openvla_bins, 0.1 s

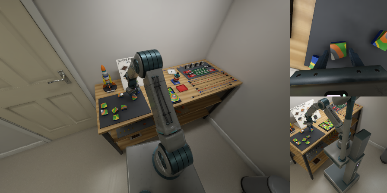R -102 -5 882, 1 66 75, -69 54 -47, 55. Base. Camera 715, 0 -66 -75

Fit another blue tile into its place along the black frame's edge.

128 129 129 128 128 128 128 128 128 128
